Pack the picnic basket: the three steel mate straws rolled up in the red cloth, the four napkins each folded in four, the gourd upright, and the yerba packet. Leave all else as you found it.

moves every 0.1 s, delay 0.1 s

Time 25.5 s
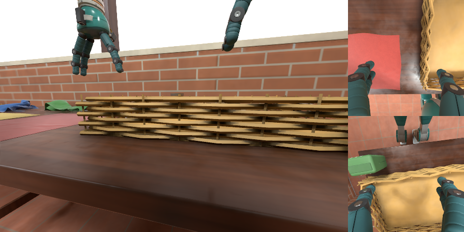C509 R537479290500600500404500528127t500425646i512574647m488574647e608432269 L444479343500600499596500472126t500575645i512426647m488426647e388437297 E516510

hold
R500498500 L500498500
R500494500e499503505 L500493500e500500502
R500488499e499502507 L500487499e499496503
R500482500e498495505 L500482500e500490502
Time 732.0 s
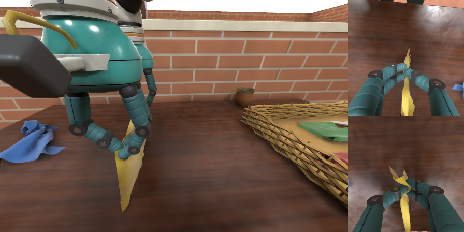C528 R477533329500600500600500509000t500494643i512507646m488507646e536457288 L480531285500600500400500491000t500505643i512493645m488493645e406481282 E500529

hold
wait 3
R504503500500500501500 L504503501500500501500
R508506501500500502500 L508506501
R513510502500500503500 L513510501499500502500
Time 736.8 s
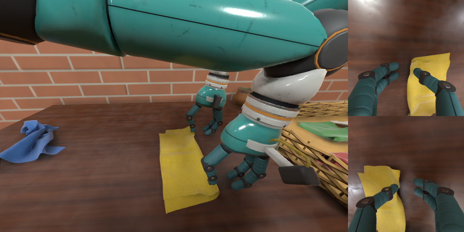C528 R523557333483598499598517508032t500475646i512524647m488524647e582467288 L526557289483599499402483491030t500524645i512477646m488477647e463486286 E500529

R498481500501500492500 L498481500500500492500i500498500m500498500
R497478499501500490500t500496500i500504500m500504500 L497478499500500490500t500503500i500497500m500497500
R492481500500500491500 L492481497500500491500
R486487501500500493500t500497500i500504500m500503500 L486487496500500494500t500502500i500498500m500498500
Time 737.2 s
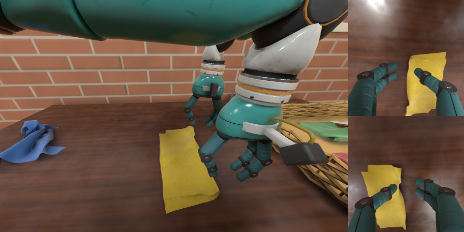C528 R522549333495600500599505509038t500472646i512527647m488527647e578460289 L526549289496600500400496491035t500527645i512474646m488475647e455483288 E500529

R481493502500500496500t500497500i500503500m500503500 L481493496500500497500e475495504
R476496503t500496500i500504500m500504500 L477496496t500501500i500499500m500499500
R474498503 L475498495t500501500i500499500m500499500
R474498503t500497500i500503500m500503500 L475500495
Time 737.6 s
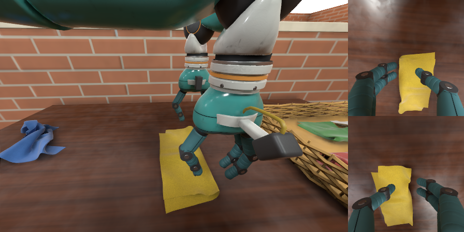C528 R513546334500600500600500509046t500468646i512531647m488531647e568459291 L517546287500600500400500491038t500528645i512473647m488473647e444481290 E500529

R479499503 L480500496
R486500502 L486500497
R493500501 L493500499
L498500500
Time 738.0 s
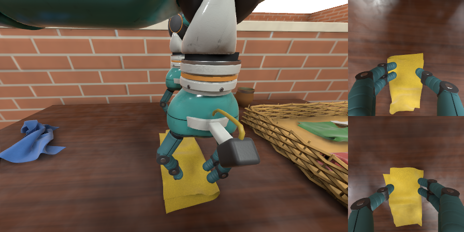C528 R505545335500600500600500509050t500466646i512533647m488533647e560460291 L509546286500600500400500491039t500529645i512473647m488473647e435481290 E500529

hold
hold
hold
R499503505500500498500
R498506509501500495500t500501500
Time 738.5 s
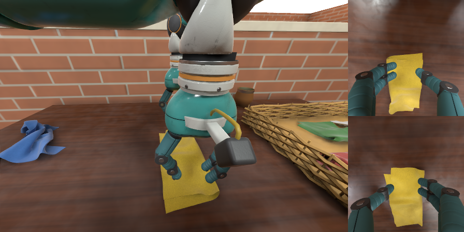C528 R505545336500600500600500509050t500466646i512533647m488533647e560461291 L509545286500600500400500491039t500529645i512473647m488473647e435481290 E500529

R497511512501500492500
R496516513501500490500
R497520509501499492500
R498521504501499495500
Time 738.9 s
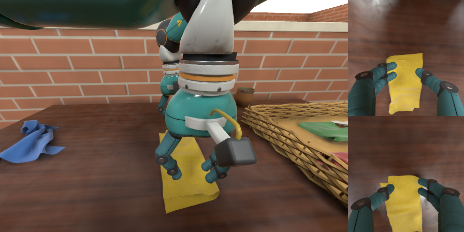C528 R504551341512599501599488509050t500467646i512533647m488533647e548466291 L509546286500600500400500491039t500529645i512473647m488473647e435481290 E500529

R500518502
R500513501501500499500
R500506500
R500502500500500499500
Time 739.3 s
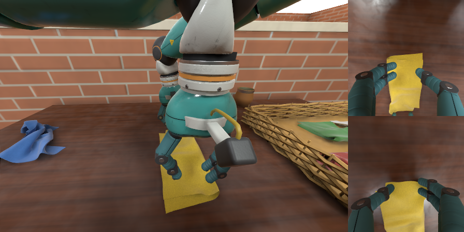C528 R504558342515599502598484509050t500467646i512533647m488533647e542473289 L509545286500600500400500491039t500529645i512473647m488473647e435481290 E500529

R500500500
hold
hold
R500501500
hold
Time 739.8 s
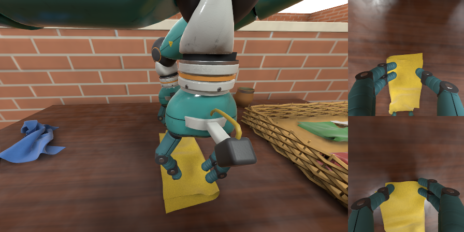C528 R504558341516599502598484509050t500467646i512533647m488533647e542473289 L509545286500600500400500491039t500529645i512473647m488473647e435481290 E500529

R500502500
hold
hold
hold
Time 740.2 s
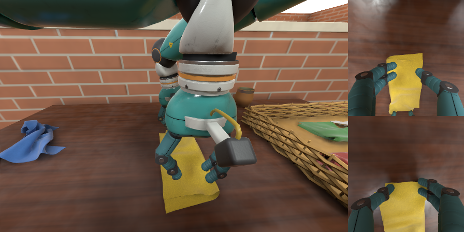C528 R504559341516599502598484509050t500467646i512533647m488533647e541474289 L509545286500600500400500491039t500529645i512473647m488473647e435481290 E500529

R499500499
R497501498
R496501497
R495502496
R495502495
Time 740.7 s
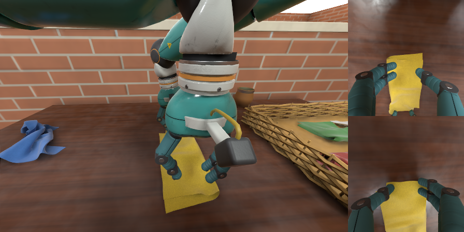C528 R503559341516599502598484509050t500467646i512533647m488533647e541474289 L509545286500600500400500491039t500529645i512473647m488473647e435481290 E500529

R495502495
R495501496t500499500
R495502496
R495502496
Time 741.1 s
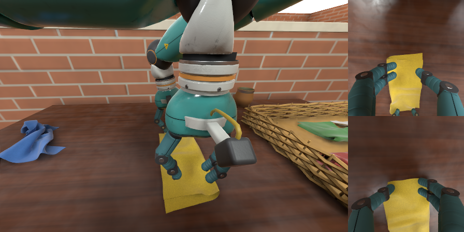C528 R500560339516599502598484509049t500468645i512533647m488533647e540474289 L509545286500600500400500491039t500529645i512473647m488473647e435481290 E500529

R494502496
R495502496t500497501
hold
Rt500496501
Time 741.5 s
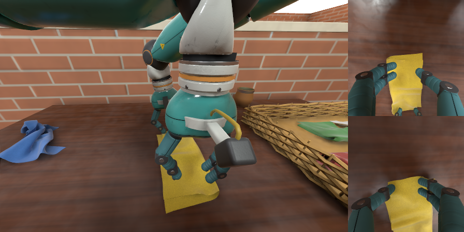C528 R498560337516599502598484509048t500469645i512533647m488533647e539474289 L509546286500600500400500491039t500529645i512473647m488473647e435481290 E500529

hold
Rt500495501
R501501500 L499501500500500499500
R501498500t500494501 L499502500500500498500
R500495500 L498504501501500497500
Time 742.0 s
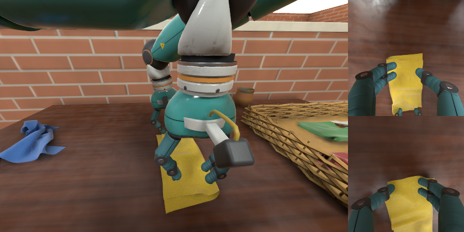C528 R498560337516599502598484509049t500467646i512533647m488533647e539473289 L509546285501600499400500491039t500529645i512473647m488473647e434481290 E500529

R501491500500501500500 L497506501501500496500
R501491500t500502500 L496509501500499496500
R500494500t500503499 L496510501500499496500
R497498498 L496509501501500496500
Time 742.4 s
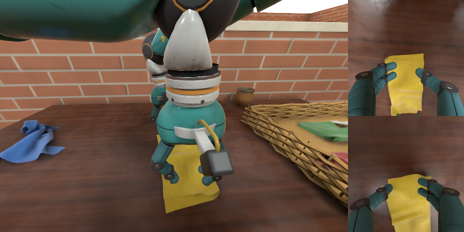C528 R498556337516599502598484509052t500464646i512533647m488533647e541471289 L507549286506600500401506490039t500529645i512473647m488473647e430484289 E500529

R494499495 L495509501501500496500
R492500493t500501500 L495510501500500496500
R492501493 L496510500500500495500
R495503494 L497511500500500496500
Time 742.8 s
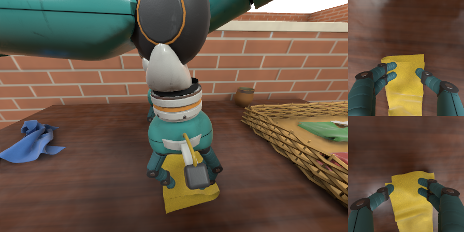C528 R496556335516599501598484509050t500466645i512533647m488533647e540470289 L506553286512599501401512491039t500529645i512473647m488473647e425487287 E500529

R497506496 L499512501500500497500
R499508498 L500511501500500498500
R500507499 L500508500500500498500
R500505500 L500505500
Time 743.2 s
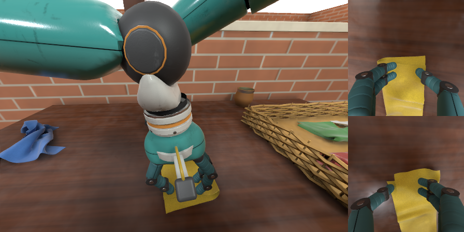C528 R495559333516599501598484509050t500467645i512533647m488533647e539471289 L505558286517599501402517491039t500529645i512473647m488473647e421491285 E500529

hold
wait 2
L500501500
R501501500
R501502500 L500501500
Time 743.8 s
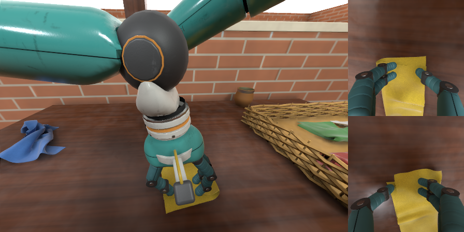C528 R495559333516599501598484509050t500467645i512533647m488533647e539472289 L505559286518598501402518491039t500529645i512473647m488473647e421492285 E500529

R500503500 L500502500
hold
R501502500 L501502500
hold
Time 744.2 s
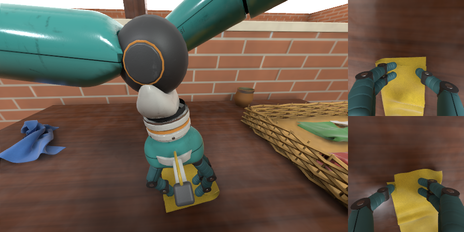C528 R495560333515599502598484509049t500467645i512533647m488533647e539473289 L505559287517598501402518491039t500529645i512473647m488473647e421492285 E500529

Rt500499501
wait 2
Rt500499500 L500501499t500501501
L501501497
Rt500498500 L501501495
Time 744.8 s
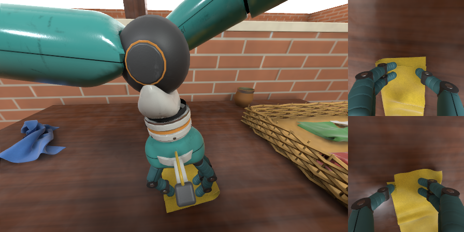C528 R495560333515599501598485509049t500467646i512533647m488533647e539472289 L505560286517599501402517491039t500528645i512473647m488473647e421492285 E500529

R501501500 L501502494
L501502494
L501501494
Rt500499501 L501501494
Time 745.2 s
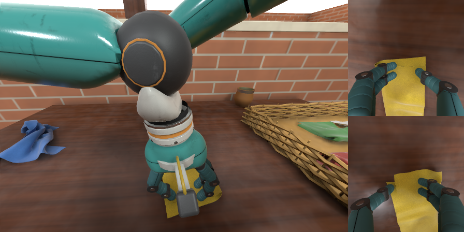C528 R495560333515599501598485509050t500466645i512533647m488533647e539472289 L506559284517598501402517491039t500528646i512473647m488473647e422493285 E500529

L501502493t500502500
L501502493
R500502500 L502501493
L502501493
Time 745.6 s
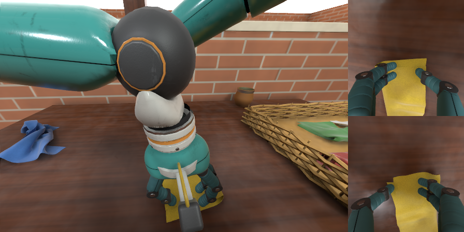C528 R495560333515599501598485509050t500467646i512533647m488533647e539472289 L506559282517598502402517491039t500529645i512473647m488473647e422493285 E500529

L501502494
L500501496
Rt500498500
hold
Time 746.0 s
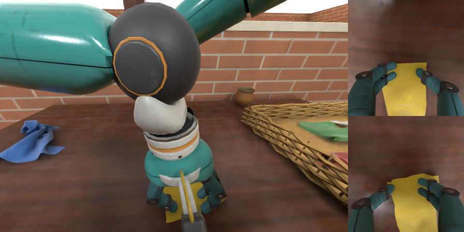C528 R495560333515599501598485509049t500467646i512533647m488533647e539472289 L507560280517598501402517491040t500529645i512473647m488473647e423494285 E500529

Lt500501501
hold
R500497501500500500500 L500497499500500500500
R500490500500501502500t500498501 L501490499500501501500
R501482500500504503500t500499500 L501482501501504503500i500499500m500499500
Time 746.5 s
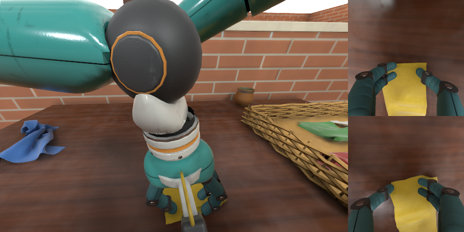C528 R495559333515599501598485509051t500466646i512533647m488533647e539472289 L507558279517599501402517491040t500530646i512473647m488473647e423494285 E500529

R502479500500508504500t500501500 L500479501500508504500t500500499
R503483499500512504500 L500482500500512504500i500499500m500499500
R505488499500514502500 L498488501501514503500
R507492499500515502500 L497492502501515502500t500501500i500499500m500499500
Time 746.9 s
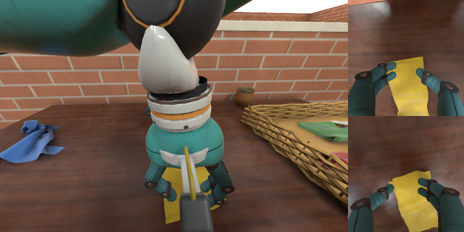C528 R496551333510600500599491495050t500466646i512533647m488533647e545466290 L507550279512599500401512505041t500530645i512472647m488472647e426487287 E500529

R510493499500516502500 L496494502500515502500
R512494498500516502500 L496494502500515503500i500498500m500498500
R513495498500515501500 L495495503501516502500i500499500m500499500
R514496498500515501500 L494496504501516502500t500501500i500499500m500499500
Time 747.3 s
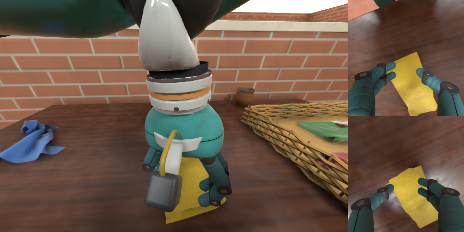C528 R500548332507600499595493471050t500466646i512533647m488533647e551462291 L505547280508600499405508529043t500531645i512470647m488470647e426483288 E500529

R515497497501516502500 L493496504501515502500i500499500m500499500
R516497497501516502500 L494497504500515502500t500502500
R516498497500515501500 L494498503500516502500t500501500i500499500m500499500
R515499496500515501500 L494498504501515502500t500501500i500499500m500498500
